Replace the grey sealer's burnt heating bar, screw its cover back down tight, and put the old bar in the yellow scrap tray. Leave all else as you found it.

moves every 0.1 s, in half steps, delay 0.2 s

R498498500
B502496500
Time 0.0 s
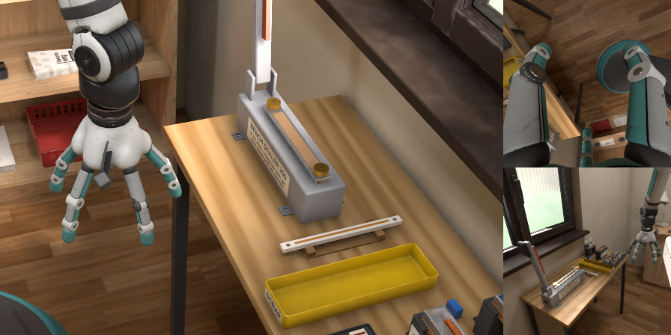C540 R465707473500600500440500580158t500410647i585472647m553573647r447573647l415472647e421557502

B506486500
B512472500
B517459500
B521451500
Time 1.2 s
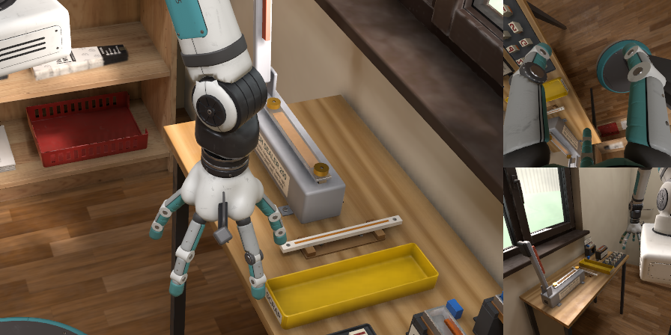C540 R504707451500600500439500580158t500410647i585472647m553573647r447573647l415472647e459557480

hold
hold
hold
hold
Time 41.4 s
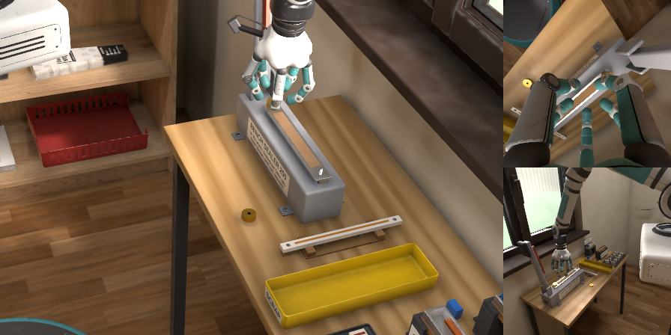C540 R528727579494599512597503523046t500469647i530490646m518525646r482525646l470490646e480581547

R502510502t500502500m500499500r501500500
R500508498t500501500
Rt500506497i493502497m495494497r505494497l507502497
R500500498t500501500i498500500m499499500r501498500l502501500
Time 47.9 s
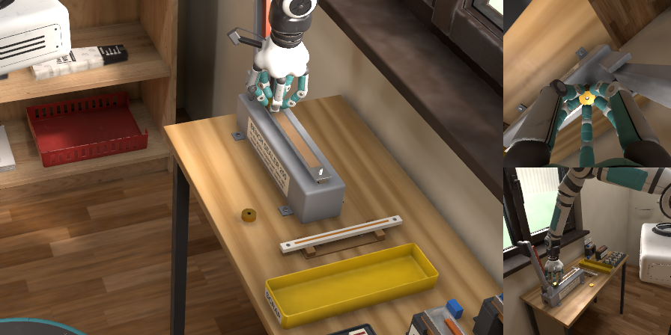C540 R527739589495599513587498548024t500481646i518495647m511516647r487516647l481493648e482591553

R500498498506396487500i480505488m489486490r513483487l522509486
R498500498506396487500t500510494i485503491m490489492r511486490l520509487
R498502500506396487500i483505489m489487489r510486490
R498502500506396487500i482505489m488486489l519509488
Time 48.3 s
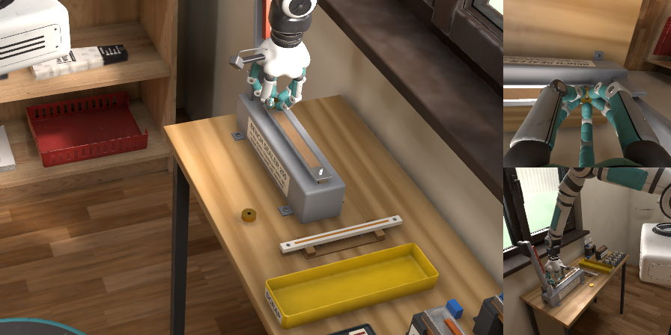C540 R527738589494599513526489596014t500487642i514497645m510512645r490513644l484493645e482591553

R498504500505396485500m489486488
R498504500505396485500i482504489r511486489
R498504502508396486500
R498504502508396486500
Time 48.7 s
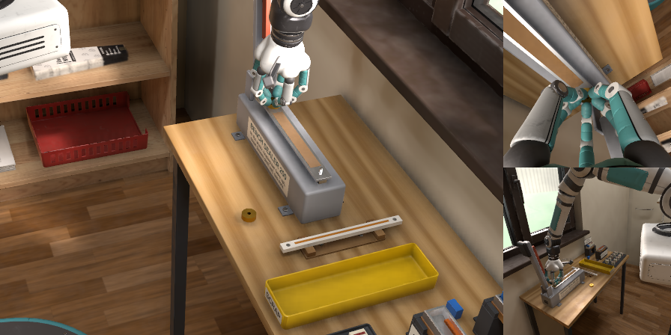C540 R527738588495599512450487585014t500487642i514497644m509513645r489513645l484492645e482591553

R498504502508396486500t500504498i487503492m492490492r509490492l514507491
R496504503508398486500t500496501i498499498m499498497r503498497l503504496
R496504503506428491500t500490504i507496502m504507502r497506501l494501500
R498504502503470495500t500488504i509496503m505509503r496508502l491500501
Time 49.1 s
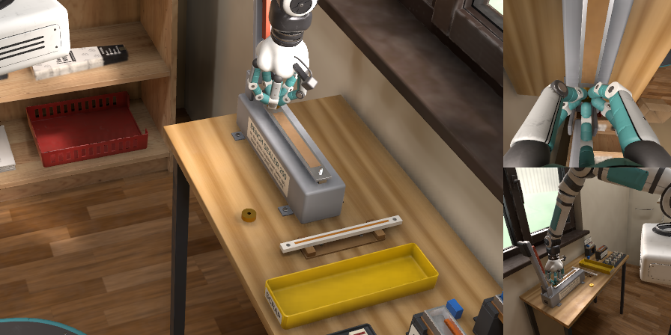C540 R528738588495599512403492524014t500487643i514496644m509512644r489512645l484492646e482591553

R498504500499524504500t500488505i510496504m506510504r495509503l491499503
R498502498498574511500i508496503m503505502r497505502l495499502
R500498498496598511500t500499501i503499501m501501501r499502501
R500496498494604513500t500501499i500500499
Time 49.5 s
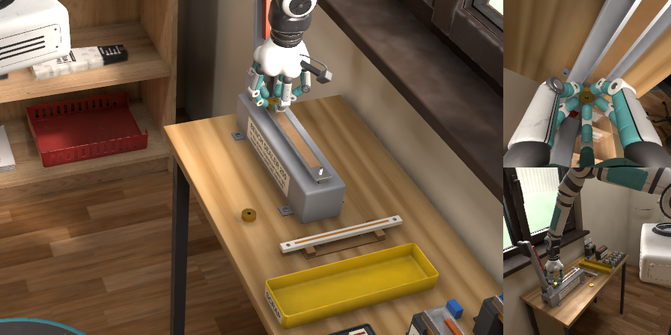C540 R527739589494599512402492517034t500474647i523492647m514520647r486520646l477492647e482591553

R498498498494604513500t500502499m500499500
R500498498494604513500i499501500
R500498498494604513500
R500498498494604513500
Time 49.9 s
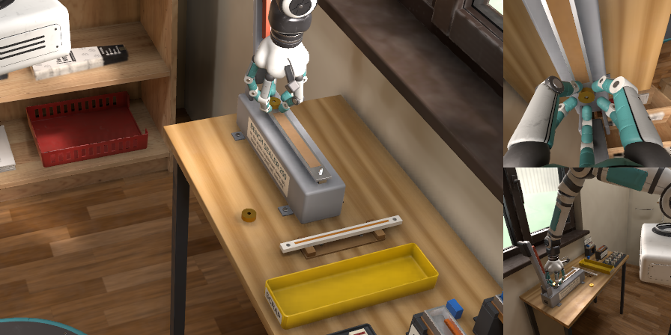C540 R527739589495599513444487582035t500475647i524492646m515520647r485521647l476492647e482591553

R498498498494602513500
R498498498494602513500
R500498498494604513500
R500500498496604513500
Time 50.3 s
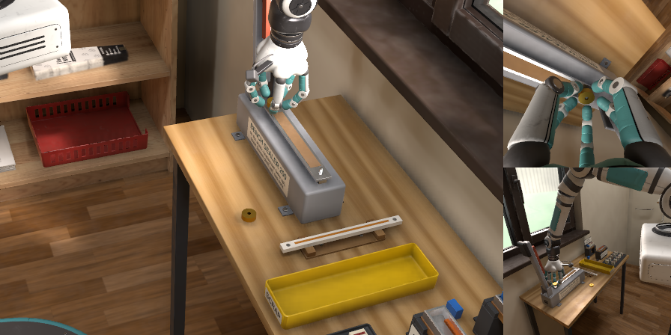C540 R527739589494599512520489597034t500475647i524492647m515520647r485521647l476492647e482591553

R500500498496604513500t500502500i497501500m498497500r501498500l503501500
R500498498494604513500t500505500i494502500m496495500r503495500l506502500
R500498498494596513500t500505500
R498498498498560509500t500505500i494502500m497496500r503495500l506502500
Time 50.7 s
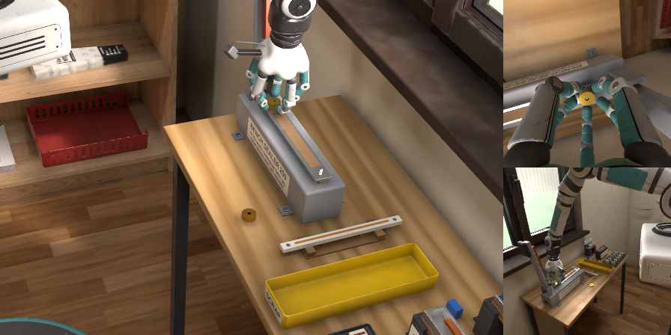C540 R527739589495599513584497554032t500476647i523493647m514519647r486520647l477493647e482591553

Rt500501499i496501498m497496498r502497498l503501498
R498498498500504500500t500506496i489503493m492490493r507490493l511503493
Rt500512493i482506488m487484487r512484488l519505488
Rt500514492i480507487m486482485r513481486l522506486
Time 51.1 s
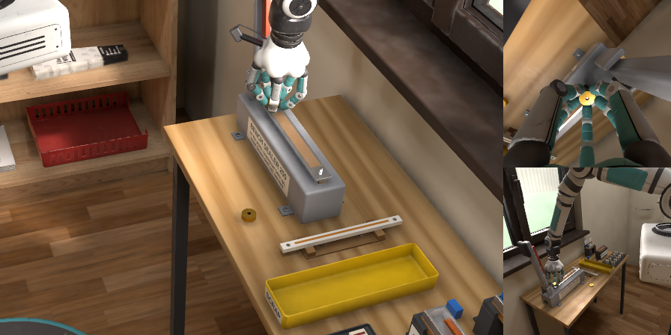C540 R527739589494599513598503521025t500480646i518494647m512516648r488517647l481495647e482591553

R497496496500492498500i482507489m487483487r513482487l521506487
R497498496503454493500t500512493i485507491
R497500496504416489500m489485489l522506486
R498502498504400487500i483507488m488486489l520505487
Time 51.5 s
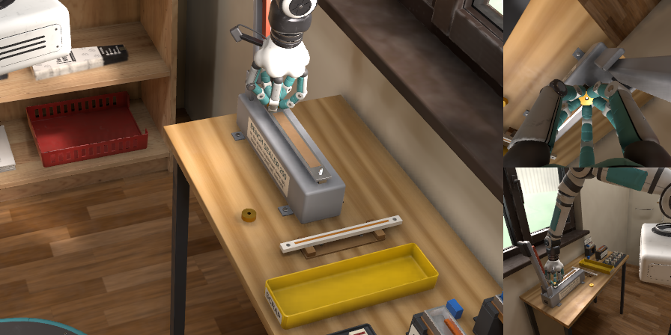C540 R528738589495599513596501527016t500487643i514494644m509512644r488515646l482495646e482591553

R498502498506396487500
R498502498506394487500
R498504500506394487500
R498504500506394487500
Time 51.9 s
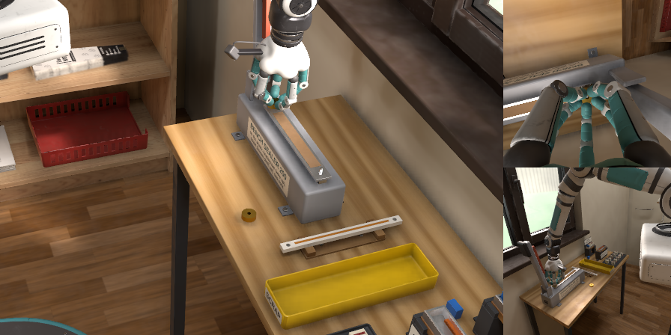C540 R528738589495599513553492585014t500487642i514494645m510512645r490513644l484497644e482591553

R498504500505394485500
R498504500507394484500
R498504500508394486500
R498504500506394487500
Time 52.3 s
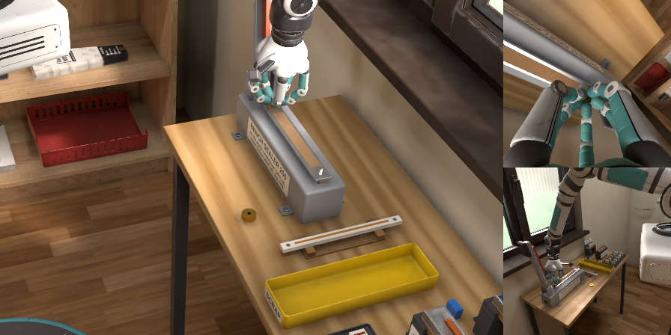C540 R527738589495599512476487596014t500487642i514494644m509512645r489513645l484496644e482591553

R498506500506394487500
R498506500508396486500t500506497i485505491m491487490r511487490l517505490
R498506500508396486500t500500499i494503496m496494495r507495495l508502495
R498506502506410489500t500492503i505499501m504504501r500504500l497499500
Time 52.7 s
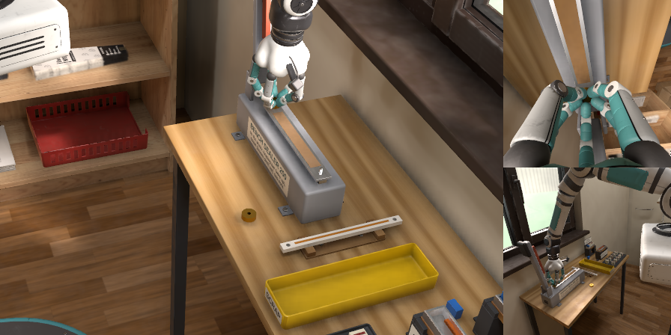C540 R527738588494599512414489549014t500486643i514495644m508512644r488512645l484495645e482591553

R498506502505450493500t500489504i510498503m507508503r498508502l492498502
R498504502502500498500t500488504i511497503m508509503r497510502l491498502
R496504499499554506500t500490503i510497504m508509504r497506502l494498502
R498500498496590511500t500498501i504499502m504504502
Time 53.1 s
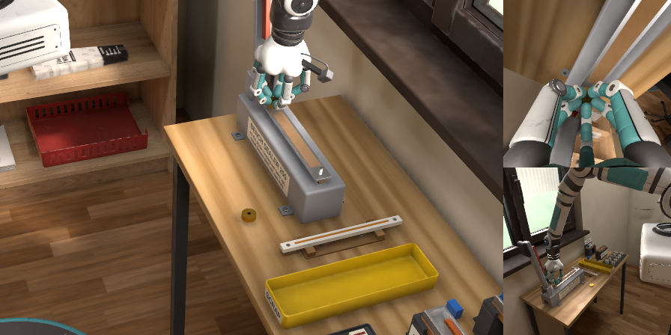C540 R528738589494599512400494502025t500478646i519494645m511515645r488516645l480494646e482591553

R500498498496602513500t500501500i500500501m500501500
R500498498496604513500i499500499
R500498498494604513500i499500499m499499499
R500498498494604513500
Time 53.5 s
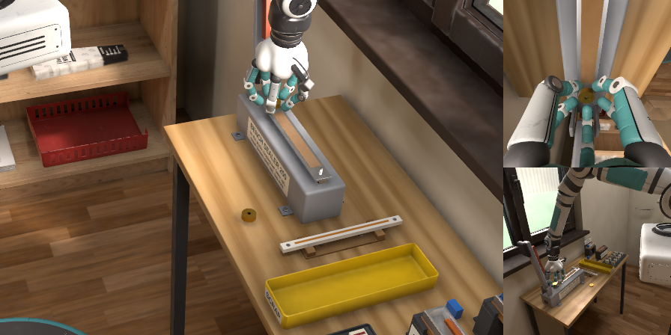C540 R527739589494599513423487563036t500474647i525492647m516521647r486520647l476492647e482591553

R500498498494604513500
R500498498494604513500
R498498498494604513500
R498498498494604513500
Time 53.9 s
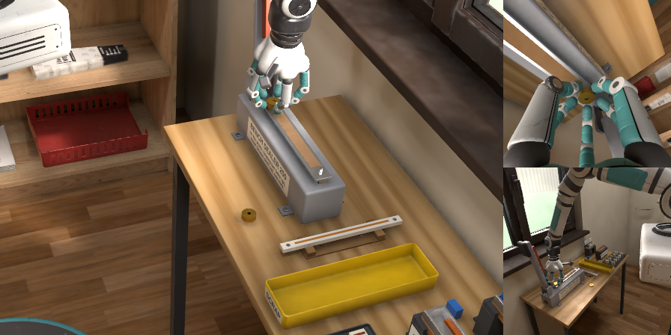C540 R527739589495599513492487599035t500474647i524492646m515521646r486521647l476492647e482591553

R500498498494602513500
R500498498494602513500t500501500r500499500l501500500
R500500498496604513500t500505500i496501500m498497500r502496500l504502500
R500500498496604513500t500506500r503496500l505502500
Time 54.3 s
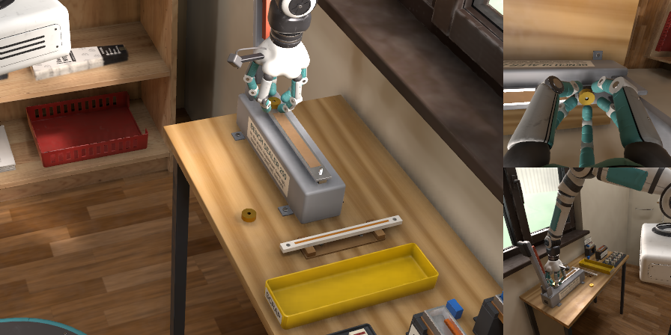C540 R527739589495599512565494575035t500474647i524492646m515521646r486520647l476492647e482591553

R500498498496576511500t500506500i495502500m498497500r503496500l505502500
R498498498499534504500t500505500i495502500m497496500r503496500l505501500
R498498498502480498500i496502500
R500498498504430491500t500502499i499500500m499499500r501497499l503501499
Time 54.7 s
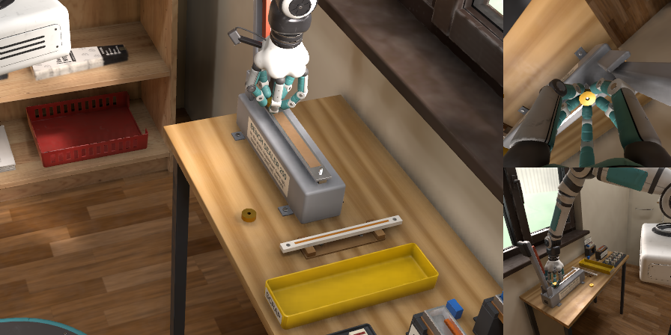C540 R527739589494599513598503522026t500480647i520493647m513518646r488517647l480494647e482591553

R500500498506404487500t500508496i491502495m495492495r507490494l511505494
R498498500506398487500t500513493i484504490m491486490r512485489l517508489
R498498500506396487500t500512493i484504490m490486490r512485489l517508489
R500498500506396487500t500514492i482504489m489486490r515482486l520509487
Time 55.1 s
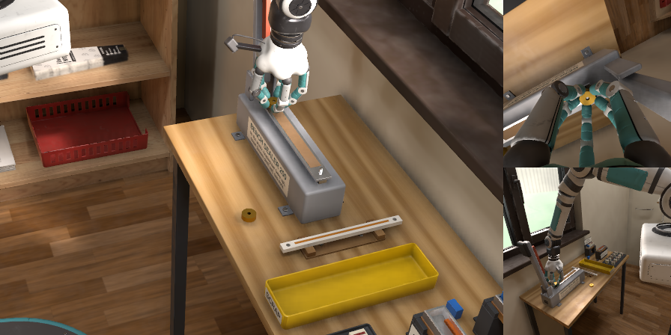C540 R527739589494599513566494575021t500483647i517495646m512515645r488516647l482493647e482591553

R500498500506396487500t500515491i481504488r516481484l522510485
R498498500505396485500i481503489m489489492
R498498500505396485500r517481484l522511485
R498498500505396485500
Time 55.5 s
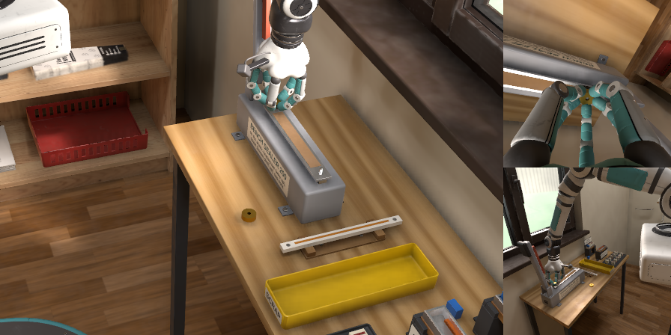C540 R527739589494599513503487599019t500484646i516496645m511513644r488515647l483493647e482591553

R496500501506396487500i481502489r515483486l521512485
R496502501506396487500m488490491r511484489
R494502501506396487500t500511494i486502493m490492494r508488492l515508491
R494504501506396487500t500504498i495501498m496497498r503496497l504502498
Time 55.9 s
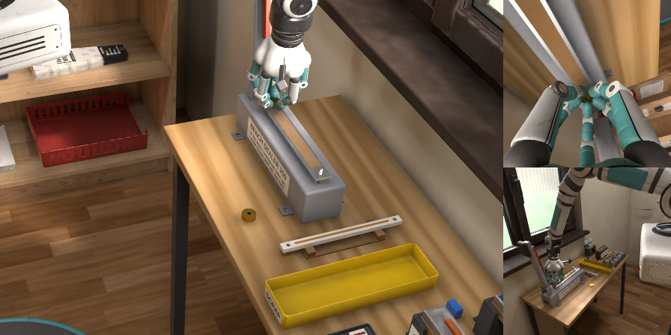C540 R528738589495599513431487571017t500484646i516496645m512513644r491514645l485494645e482591553

R494504501506400487500t500499500i501500500m501500500r500500499l499499501
R494504501502434491500t500499500r500501499l498499501
R494504501502480498500t500499500i501499500m502501500r500502500l497499501
R494504499499536504500i501499500r499502500
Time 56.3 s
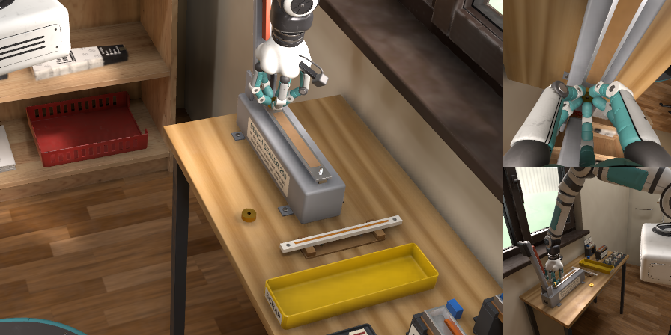C540 R528738589495599513400494505018t500482646i517496645m511513644r491513645l485493645e482591553

R496504499496580511500t500498499i502499500m503504501r498503500l494499501
R496504499494600513500t500494500i505498501m504508502r496505501l492498501
R496502499495606515500t500494499i507498501m504510502l491499500
R498500498494606513500t500495500i505498501m503507502r497503502l496500500
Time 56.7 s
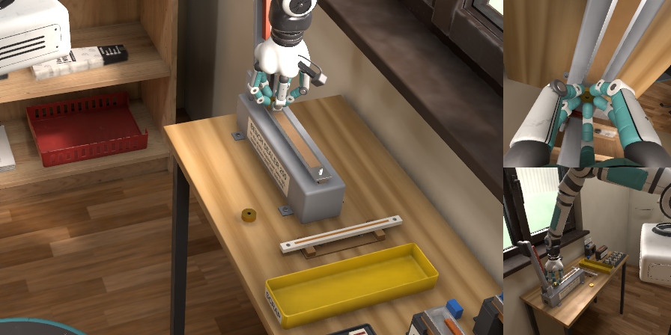C540 R528738589495599513408490538024t500479646i520494645m514515644r490516645l481492646e482591553

R500498498494604513500t500499500i502499501m500502501
R500498498494604513500i499500501m499499501r498501501
R500498498494604513500m498498500
R500498498494604513500i499500500
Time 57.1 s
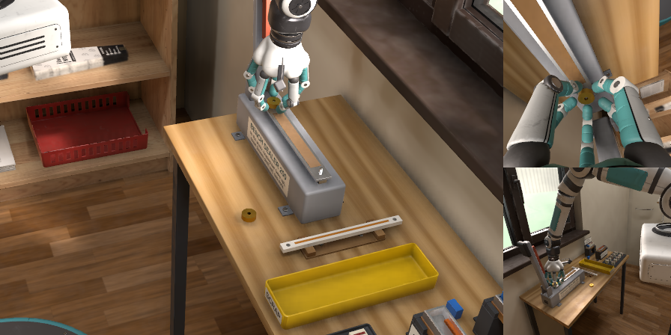C540 R527739589494599513465486593036t500474646i525492646m516522646r486520647l476492646e482591553

R500498498496604513500
R500498498496604513500
R498498498494604513500
R498498498494604513500t500502500i497501500m498498500r502498500l502501500
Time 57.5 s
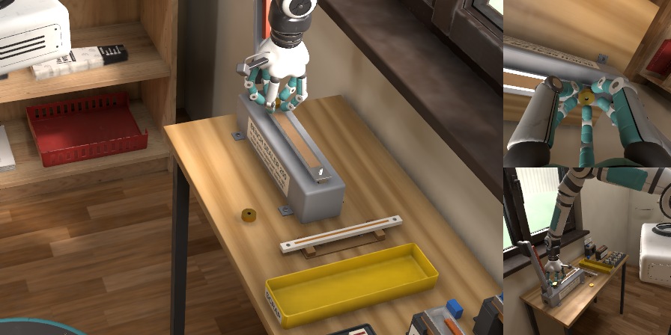C540 R527739589495599513543490590034t500475646i524493647m515521647r485520647l476492646e482591553

R500498498494604513500t500504500i495501500m497496500r503496500l504502500
R500498498496590511500t500504500r503496500
R500498498497550507500t500504500i495502500m497496500r503496500l504501500
R498498498498516502500t500504500m497496500r500499499l504501500
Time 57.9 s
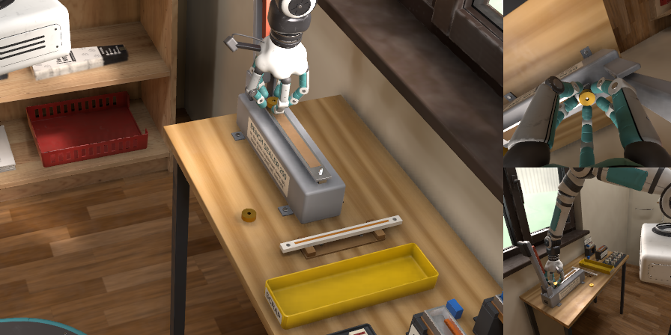C540 R527739589495599513594501534029t500477646i521493647m513518647r487518647l478493646e482591553

R498500498t500501500i498501499m499499499r501497499l501500500
Rt500505497i490503495m494492495r507490494l509503496
R498500498502486500500t500511493i483506489m490485489r512482489l516505490
R498498498505448493500t500514491i479507486m487482486r514479485l520507486
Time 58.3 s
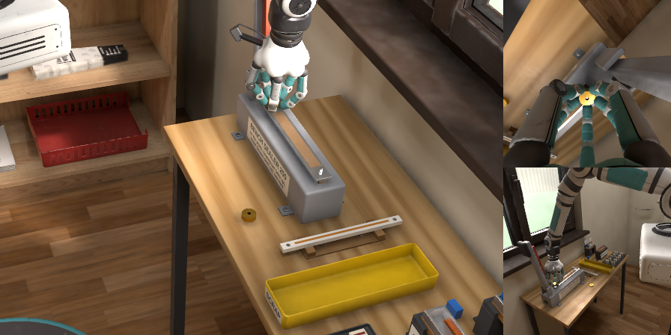C540 R527739589495599512598502520025t500480647i518494647m511517647r488518647l481494647e482591553

R497498496506412489500t500513492i480507487m488482487l519507487
R499498496506398487500t500512493i482506488m489483488l519507488
R500498498506396487500i482506489
R500498498506396487500
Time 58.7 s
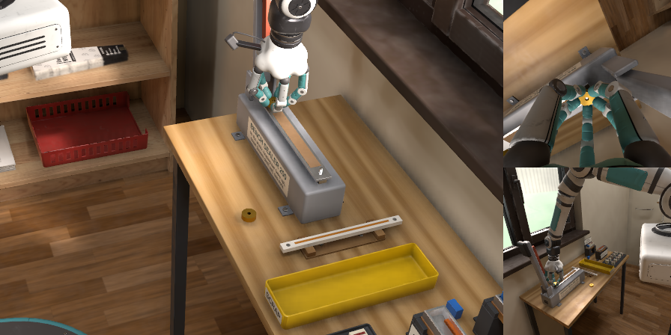C540 R527739589494599513578496562021t500482645i515495645m510515645r489517647l482494645e482591553

R500498498505396485500m491484489
R500500498505396485500i483506490m493487492l520508487
R500500498505396485500
R498502498505396485500t500511494i485505491m493489493r506483491l519507488
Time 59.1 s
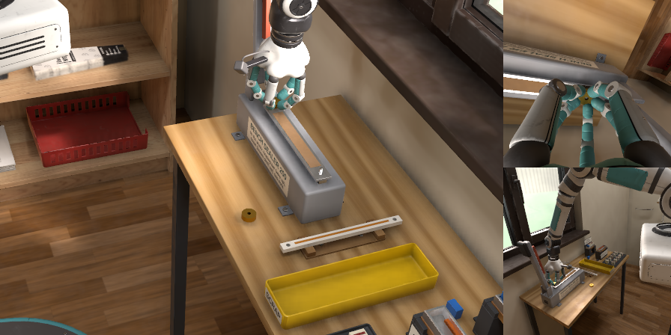C540 R527738589494599513511487599018t500482645i515495645m508513644r491516646l482494646e482591553

R498502500505396485500t500512493i484505490m493488492r506482489l520507487
R498502500503396485500
R498504500504396487500t500511494i486505492m494489493r507485490l515504491
R498504500506396487500t500504498i494502497m497495497r503492496l507502496
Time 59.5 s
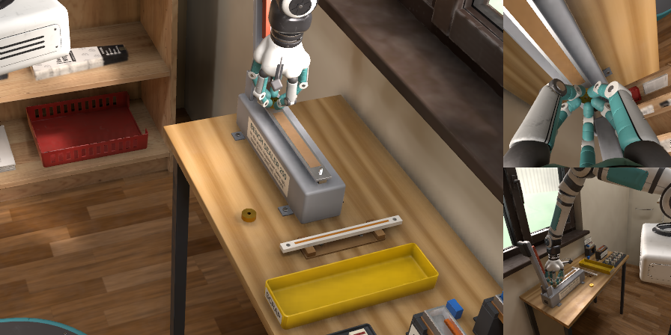C540 R527738589495599513437486576016t500483644i514495644m508512644r492515645l484496644e482591553

R498504500508396486500t500497502i501500500m501500500r501500500l500500499
R498506502506420489500t500496502m501501500r500501500l500500499
R498506502503462495500t500496502r500502500l499500500
R498506500500514502500t500495501i501500500m501502500r499502500l498500500
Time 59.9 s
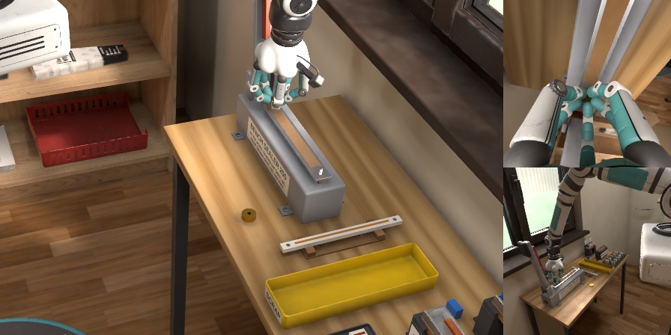C540 R527738588494599513401493510015t500485643i515494644m508512644r492514645l484495644e482591553

R498506500498564509500t500495502i502500501m502502501r498503501
R496504501494594511500t500494502i503499501m502503501r498503500l498500500
R496504501494604513500t500496501m502504501r497503500
R498502500494606513500t500499500m502504501r498502500
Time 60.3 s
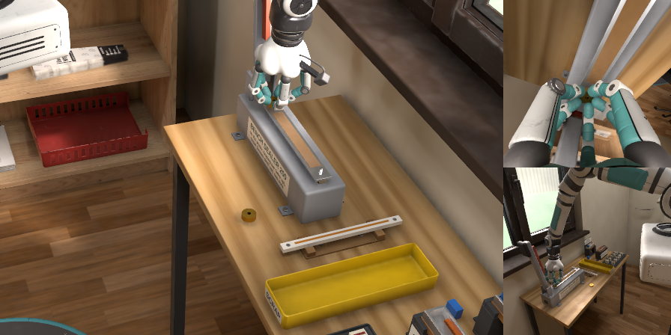C540 R528738589494599513405491531020t500480644i517494644m510513643r492516645l482495644e482591553

R498500498494606513500t500501500i500501499r499500500l500499501
R498500498494606513500i500501499m499500500l501497501
R498500498494604513500i499501499m499499500r501499500
R500498498494604513500
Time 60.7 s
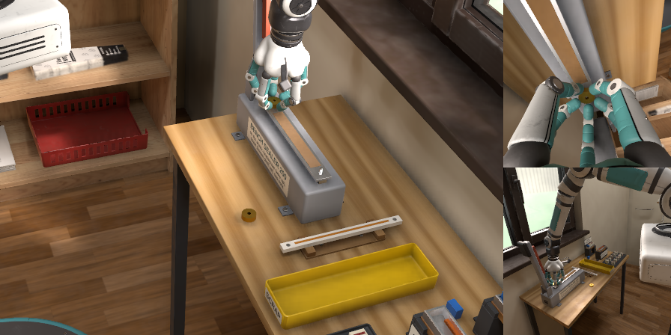C540 R527739589495599512458486589026t500478645i519493645m512517644r490518645l480496645e482591553

R500498498494604513500l503499499
R500498498496604513500
R498498498496604513500l503500498
R498498498494604513500t500498501i505499502m502502502r496500501l498498501
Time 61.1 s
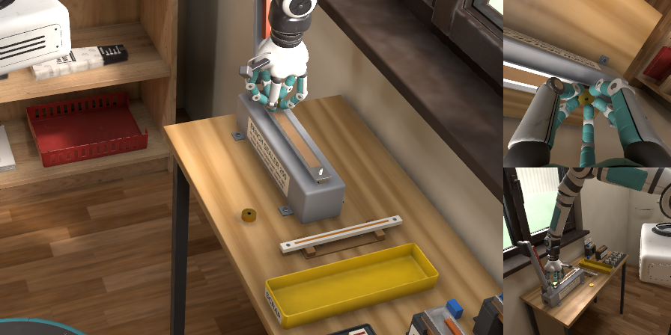C540 R527739589495599512535490593025t500479645i519494644m511516644r490518645l480494645e482591553

R498498498494604513500t500502501m500499502l497499501
R497500496494602513500i504499502l497499502
R500498498498568509500t500503501m501501501
Rt500500499i498501500m498498499r501498500l501500500
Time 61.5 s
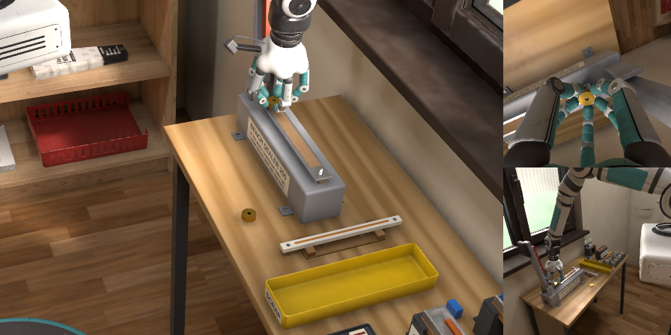C540 R527739589495599513595501532027t500480646i523493646m513517647r487519646l478493646e482591553

R500498498501470496500t500506497i490503495m493491494r506491495l510503495
R500498498504424491500t500508495i487504493m491488492r508488493l513504493
R500498498506400489500t500506497i491503495m493490494r506492495l509503495
R500498498506396487500t500508496m493489494r507491495l508503496
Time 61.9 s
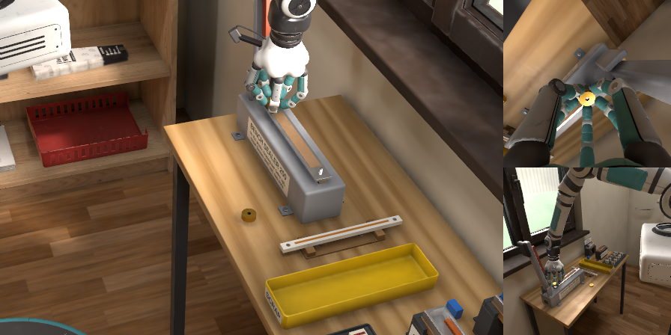C540 R527739589495599513592500539024t500481646i518494644m511516646r488517645l481494645e482591553

R500498498505396485500t500510495i493502497m492486492r508489493l511504494
R498498498505396485500t500511494i491503496m491485490r510487491l513505493
R498498498506396487500t500513493i488504494m490482488r511485489l516506491
R500500498506396487500t500514492m491484489l516506490
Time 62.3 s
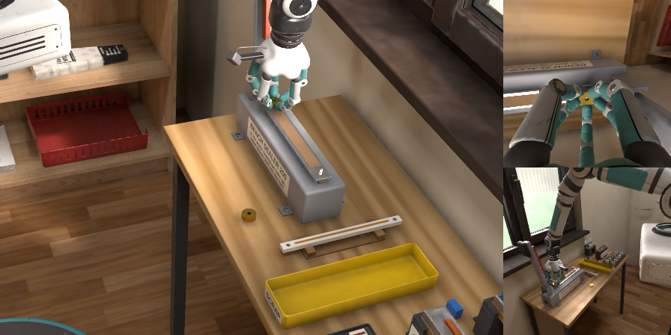C540 R527739589495599513538490592022t500481645i515495643m510515646r489516645l482494644e482591553

R498502498506396487500i490503494m494487492r506488493l515506491
R498502498506396487500m493486492
R498504500506396487500t500513493i488503493m491486490r508486491
R498504500505396485500
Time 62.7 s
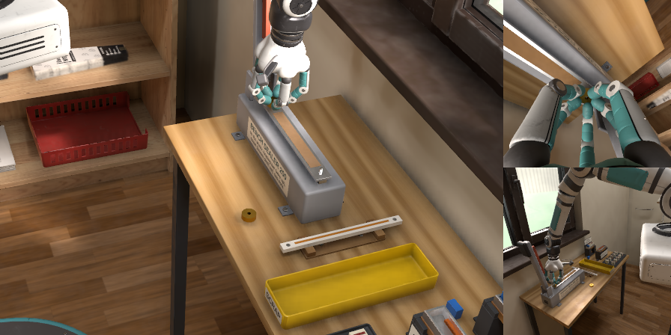C540 R527738589494599513460486591018t500482645i514496642m508513644r491514644l484494643e482591553

R498504500507396484500t500512493i489503493r508487490
R498504500508396486500t500507496i495502497m496492495r505493494l508503495
R498504502506406487500t500499500i504499502m503502501r498502500l499500500
R498504502502444491500t500494501i510497504m507507503r495507502l493499502
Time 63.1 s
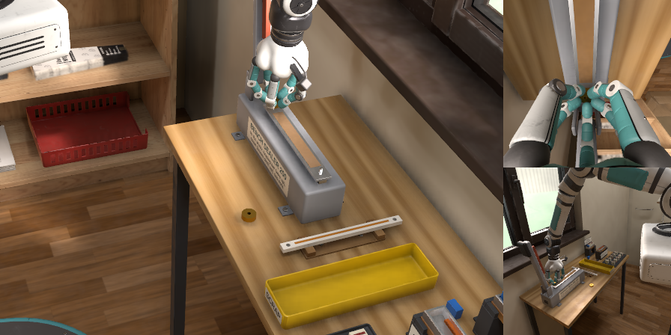C540 R527738588494599513407490535017t500481645i514495642m508513643r491513644l483494644e482591553

R498504502502492498500t500494501i511496505m508508504r494508503l492498503
R496506501499546504500t500494501i511496505m508509504r496506502
R498502498496586511500t500498500i505498502r498502501l497499501
R499496496496602513500i501500500m501501500
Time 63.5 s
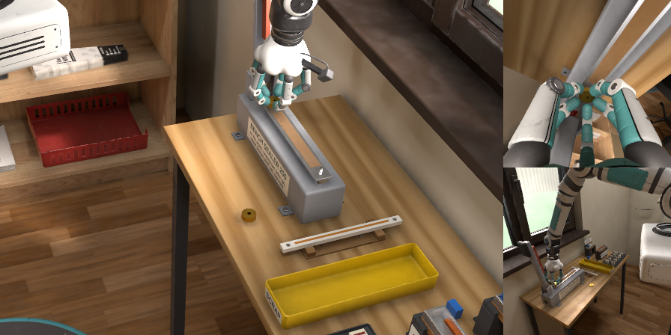C540 R527738589494599512401493508031t500476646i522493646m514519646r486519646l478493646e482591553

R499496496494604513500t500501500i499500500m499499500
R500498498494604513500
R500500500494602513500i499500500
R498500498494602513500
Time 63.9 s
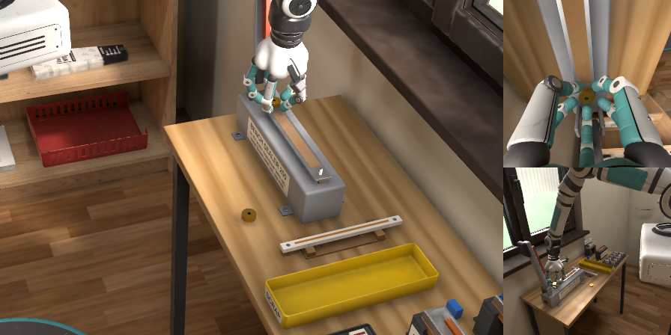C540 R527738589494599513435487575035t500475646i525492647m515521647r485520646l476492646e482591553

R498498498494604513500
R500498498494604513500
R500498498494604513500m499499500
R500498498494604513500t500503500i496502500m497496500r502497500l503501500
